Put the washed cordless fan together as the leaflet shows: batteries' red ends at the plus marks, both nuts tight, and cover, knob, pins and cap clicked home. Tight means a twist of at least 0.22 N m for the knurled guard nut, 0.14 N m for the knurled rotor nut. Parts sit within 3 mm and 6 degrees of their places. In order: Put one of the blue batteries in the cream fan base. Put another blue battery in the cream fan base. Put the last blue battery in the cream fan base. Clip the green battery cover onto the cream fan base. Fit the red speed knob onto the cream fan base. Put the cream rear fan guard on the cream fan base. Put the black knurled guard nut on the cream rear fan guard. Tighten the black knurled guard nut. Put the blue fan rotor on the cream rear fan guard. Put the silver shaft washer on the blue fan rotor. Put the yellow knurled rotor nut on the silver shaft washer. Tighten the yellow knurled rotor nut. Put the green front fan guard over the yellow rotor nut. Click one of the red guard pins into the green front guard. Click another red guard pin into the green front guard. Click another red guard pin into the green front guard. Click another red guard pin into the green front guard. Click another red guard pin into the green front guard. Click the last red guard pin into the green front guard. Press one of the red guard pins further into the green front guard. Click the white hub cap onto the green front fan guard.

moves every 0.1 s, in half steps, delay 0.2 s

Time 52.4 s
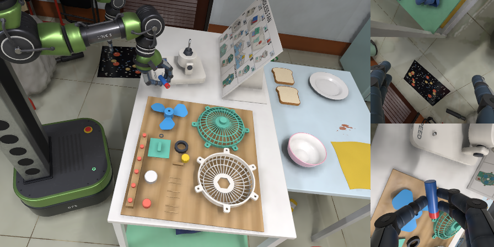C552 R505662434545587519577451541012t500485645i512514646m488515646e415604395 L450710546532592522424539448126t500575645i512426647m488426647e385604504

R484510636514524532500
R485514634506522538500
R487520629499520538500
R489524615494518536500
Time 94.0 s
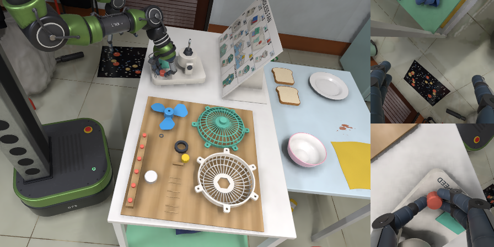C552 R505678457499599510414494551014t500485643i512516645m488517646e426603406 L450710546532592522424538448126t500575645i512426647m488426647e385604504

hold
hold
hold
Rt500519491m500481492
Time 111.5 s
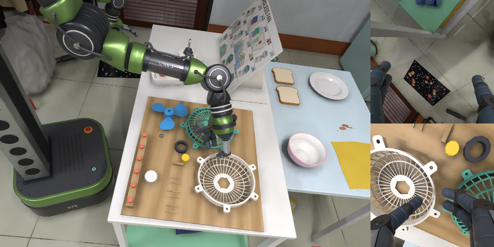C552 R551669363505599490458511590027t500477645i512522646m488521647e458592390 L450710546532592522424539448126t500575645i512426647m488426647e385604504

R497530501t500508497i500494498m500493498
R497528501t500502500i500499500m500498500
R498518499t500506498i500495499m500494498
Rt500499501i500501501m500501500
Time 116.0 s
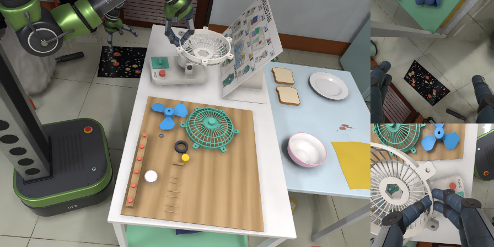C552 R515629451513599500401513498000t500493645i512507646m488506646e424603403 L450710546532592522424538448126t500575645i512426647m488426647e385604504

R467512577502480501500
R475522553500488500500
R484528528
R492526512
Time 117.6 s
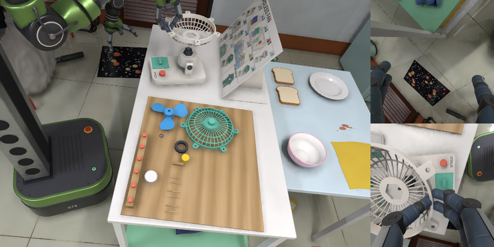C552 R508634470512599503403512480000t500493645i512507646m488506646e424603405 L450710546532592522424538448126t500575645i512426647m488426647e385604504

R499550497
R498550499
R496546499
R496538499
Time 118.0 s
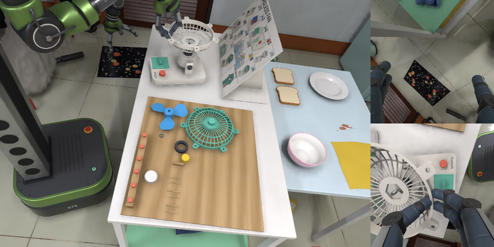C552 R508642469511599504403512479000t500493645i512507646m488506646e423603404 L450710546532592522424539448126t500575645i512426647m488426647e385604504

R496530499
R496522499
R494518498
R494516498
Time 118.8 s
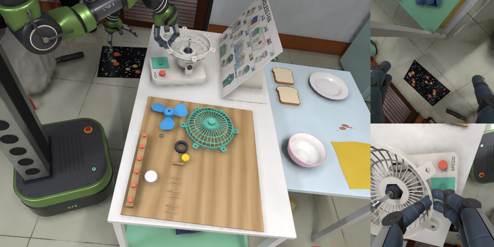C552 R507652469511599504403512479000t500493645i512507646m488506646e421604403 L450710546532592522424538448126t500575645i512426647m488426647e385604504

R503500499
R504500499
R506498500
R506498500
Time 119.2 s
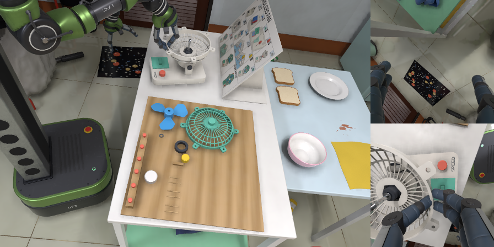C552 R507653469511599504403512479000t500493645i512507646m488506646e421603403 L450710546532592522424539448126t500575645i512426647m488426647e385604504

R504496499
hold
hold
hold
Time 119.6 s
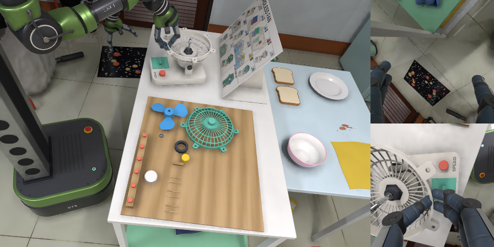C552 R508653469511599504403512479000t500494645i512507646m488507647e422603403 L450710546532592522424539448126t500575645i512426647m488426647e385604504

Rt500512494i500490496m500489495
Rt500499500i500499500m500499500
Rt500498500i500501500m500501500
Rt500497500i500502500m500502500
Rt500497500i500503500m500503500
Rt500492500i500508499m500508499
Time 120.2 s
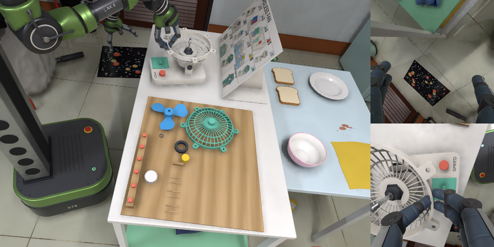C552 R508652469511599504403512479001t500491645i512509646m488509647e422603403 L450710546532592522424539448126t500575645i512426647m488426647e385604504

Rt500484501i500518500m500518499
Rt500478500i500524500m500524499
Rt500482500i500517500m500518500
Rt500489500i500509500
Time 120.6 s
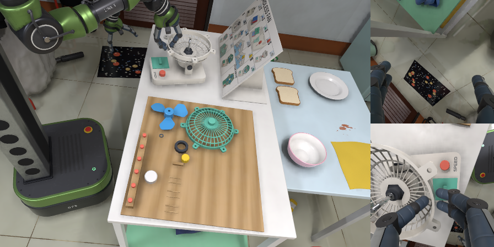C552 R508653469511599504403512479025t500480645i512521646m488521646e422603403 L450710546532592522424538448126t500575645i512426647m488426647e385604504

hold
hold
hold
hold
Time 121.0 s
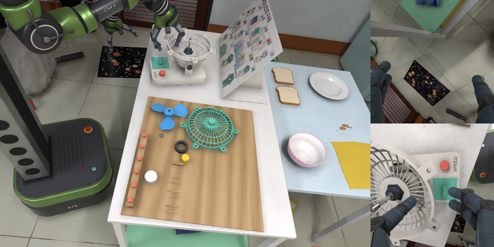C552 R508653469511599504403512479052t500465646i512534646m488534646e422603403 L450710546532592522424538448126t500575645i512426647m488426647e385604504

R498498499
hold
R498488499
R498474499
R501460492
R503454480499502502500
R507460456499504502500
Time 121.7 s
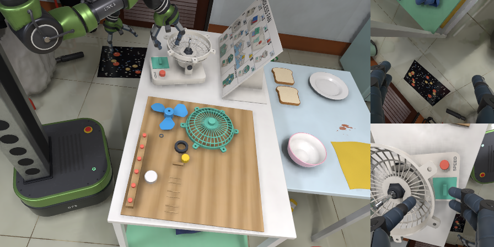C552 R508649469512599504403512479052t500465646i512534646m488534646e422603403 L450710546532592522424539448126t500575645i512426647m488426647e385604504

R513468426499508502500
R519482398499514504500
R521498378499518504500
R523512368498522506500
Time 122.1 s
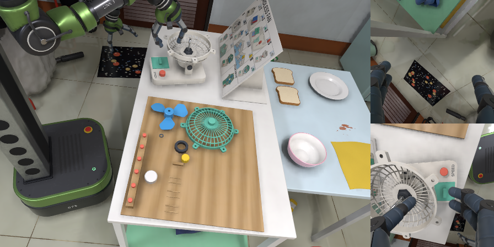C552 R510643459510599504402511483052t500465646i512534646m488535646e420604400 L450710546532592522424538448126t500575645i512426647m488426647e385604504

R524524364498524506500
R526530365498526506500
R526538365498526506500
R525544367498528506500
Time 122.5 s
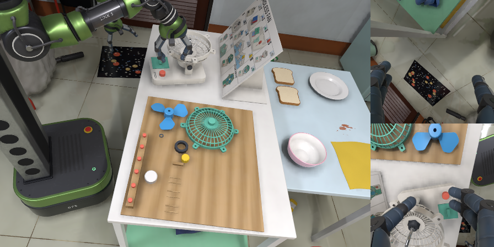C552 R514647436507600502400507497052t500465646i512534646m488535646e416604396 L450710546532592522424539448126t500575645i512426647m488426647e385604504

R525546369498528506500
R523548368498528506500
R522550370498526506500
R524552371498526506500
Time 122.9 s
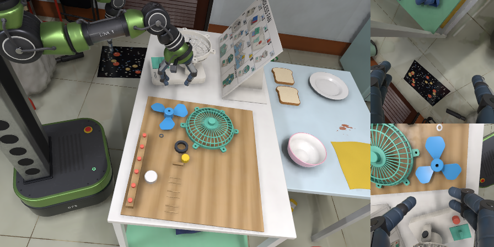C552 R519654414503600501401503513052t500465646i512534646m488535646e415604394 L450710546532592522424539448126t500575645i512426647m488426647e385604504

R524552371499524504500
R525550375499524504500
R523548381499520504500
R519546397499516504500
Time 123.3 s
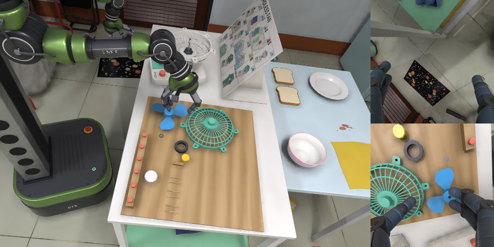C552 R523664392500600501404500527052t500465646i512534646m488535646e419604394 L450710546532592522424539448126t500575645i512426647m488426647e385604504

R515542414499512502500
R510540440
R504536465
R501528485
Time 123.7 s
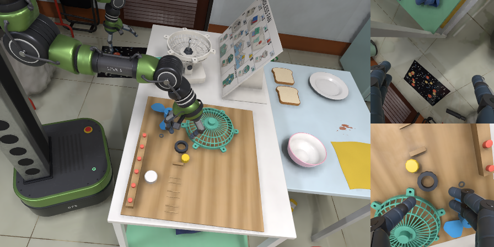C552 R526671376498600501406498535052t500465646i512534646m488535646e425603392 L450710546532592522424539448126t500575645i512426647m488426647e385604504

hold
hold
hold
hold
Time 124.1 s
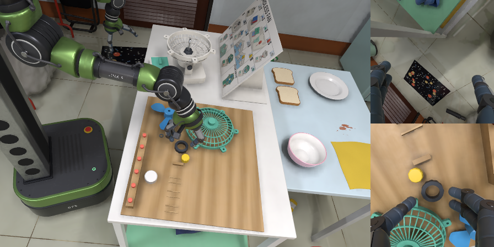C552 R526675374498600501406498535052t500465646i512534646m488535646e426603392 L450710546532592522424539448126t500575645i512426647m488426647e385604504

R497510501
R497522501500502500500
R499532502
R499536502
R497536501
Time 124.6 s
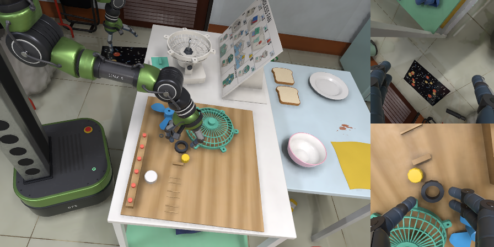C552 R526677374498600501407498536052t500465646i512534646m488535646e427603391 L450710546532592522424539448126t500575645i512426647m488426647e385604504

R497530501
R498518499
R498508499
hold
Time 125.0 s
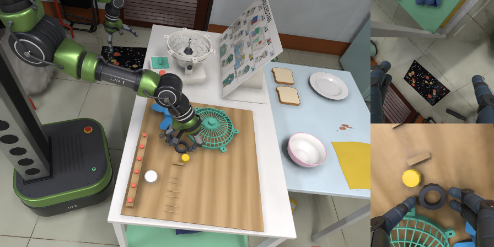C552 R526683374498600501407498536052t500465646i512534646m488535646e428603391 L450710546532592522424539448126t500575645i512426647m488426647e385604504

hold
hold
Rt500499500
hold
R498500499
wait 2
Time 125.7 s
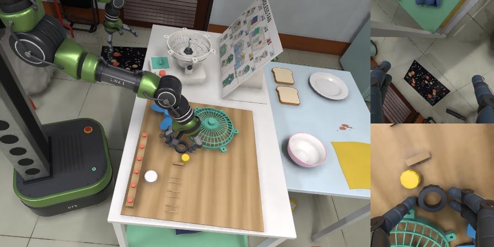C552 R526684374498600501407498536053t500464645i512534646m488535646e428603391 L450710546532592522424539448126t500575645i512426647m488426647e385604504

Rt500505500i500495500m500495500
hold
Rt500505500m500495500
Rm500498500
Rt500510498i500493499m500493499
Rt500514496i500489498m500490498
R499492504t500512497i500491498
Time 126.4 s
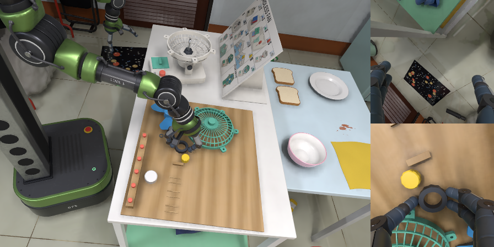C552 R526684374499600501407498536044t500469646i512530646m488530646e428603391 L450710546532592522424539448126t500575645i512426647m488426647e385604504

R499476508500498500500t500509498i500492499m500492499
R499458527500496500500t500507499i500494499m500494499
R500446553500492500500t500505499i500495499m500495499
R501438581500486500500t500504499i500496499m500496499
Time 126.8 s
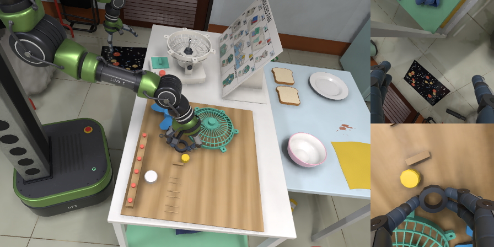C552 R526682375498600501407498536040t500471645i512528646m488529647e427603392 L450710546532592522424539448126t500575645i512426647m488426647e385604504

R502432603500482500500t500503499i500497499
R502428615500478500500t500503500m500497500
R500428621502474501500
R500428621502472501500t500505499i500496499m500496499
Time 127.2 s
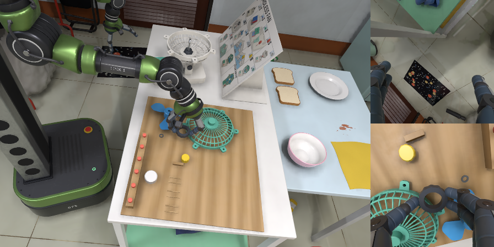C552 R527672389498600500404498528041t500470645i512528646m488529646e425604394 L450710546532592522424539448126t500575645i512426647m488426647e385604504

R502428621502470501500
R504428622502470501500i500497500
R503428624502470501500t500504500
R501428623502470501500
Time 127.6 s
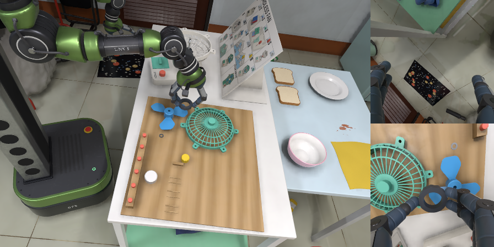C552 R527660410498600500401498512041t500470645i512528646m488529646e426603397 L450710546532592522424539448126t500575645i512426647m488426647e385604504

R501432625502470501500
R503434626502470501500t500504499m500497499
R503438626500470500500t500503500i500498500m500498500
R502442628500472500500t500502500
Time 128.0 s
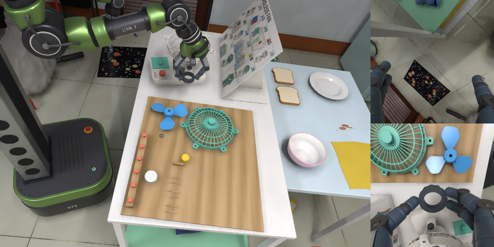C552 R528648431498600500400498494041t500470646i512528647m488529646e432602401 L450710546532592522424539448126t500575645i512426647m488426647e385604504

R501448630502472501500i500499500m500499500
R500458627502476501500t500501500
R500470621502480501500
R500488604502484501500
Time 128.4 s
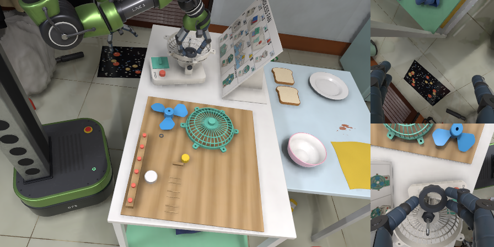C552 R529638453498600499403498477042t500470646i512529647m488529647e440599410 L450710546532592522424539448126t500575645i512426647m488426647e385604504

R501504583502488501500t500501499
R500518555m500499500
R500526530
R498524512t500502500m500498500
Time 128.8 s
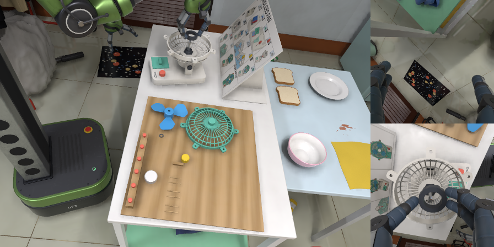C552 R530637471498600499405497468043t500469646i512529647m488529647e445595417 L450710546532592522424538448126t500575645i512426647m488426647e385604504

Rt500504499i500497499m500497499
Rt500505499m500496499
hold
hold
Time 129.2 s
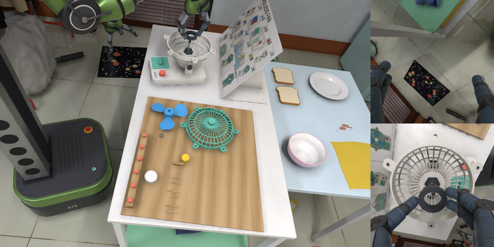C552 R530641474498600500405498468042t500470645i512528647m488529646e445595418 L450710546532592522424539448126t500575645i512426647m488426647e385604504

Rt500503500m500497500
hold
R499498496
Rm500498499
Rt500503499i500499499
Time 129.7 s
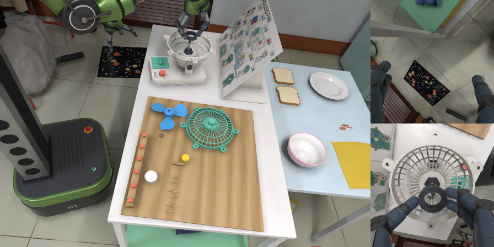C552 R530641474498600500405498468042t500470646i512528646m488529647e445595417 L450710546532592522424538448126t500575645i512426647m488426647e385604504

Rt500502500i500499500
hold
Rt500504499i500497500m500497500
hold
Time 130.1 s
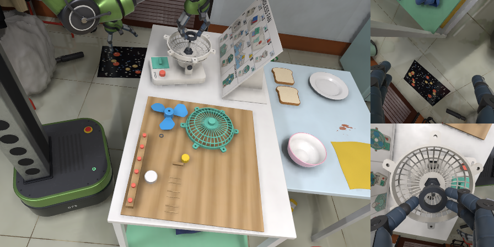C552 R530641473498600500405498468042t500470646i512529646m488529646e445595417 L450710546532592522424539448126t500575645i512426647m488426647e385604504

R498504499
R498516499t500502500
R498530499499498497500m500498500
R498538499i500498500
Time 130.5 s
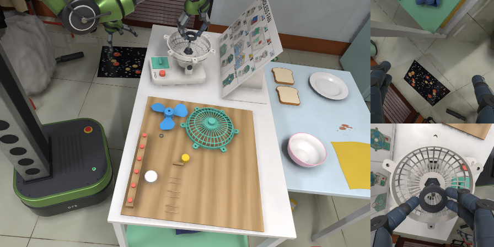C552 R530641473498600500405498468041t500470645i512529647m488529647e445595417 L450710546532592522424539448126t500575645i512426647m488426647e385604504

R496542499
R496542499501500498500t500502500i500499500
R496540499
R498534499t500501499m500499499
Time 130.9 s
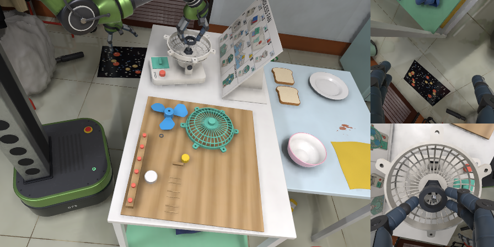C552 R530648473499600499406498467042t500470646i512529647m488529647e444596417 L450710546532592522424539448126t500575645i512426647m488426647e385604504

R498528499
R498522499
R498516499t500503500i500498499m500498500
R498514499t500506499i500496499m500495500
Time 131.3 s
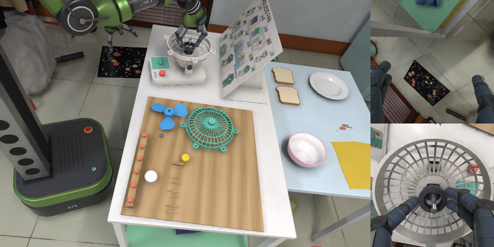C552 R529654474499600499406499467043t500469645i512529647m488529646e443596417 L450710546532592522424539448126t500575645i512426647m488426647e385604504

R498510499t500507499i500495499m500494499
hold
Rt500505499i500496499m500496499
Rt500503499i500497499m500497499
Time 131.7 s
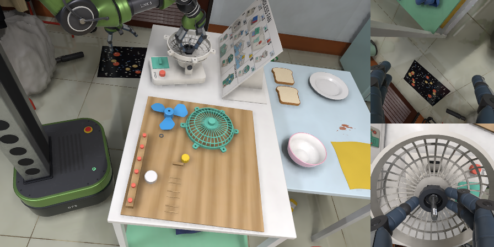C552 R529656474499600499406499467041t500471645i512528647m488529647e443596417 L450710546532592522424539448126t500575645i512426647m488426647e385604504

Rt500502500m500497500
Ri500497500m500498500
Rt500503499i500496499m500496499
R498498499501506498500
R498498499501514498500t500503500
R498498499500534500500t500503500m500496500
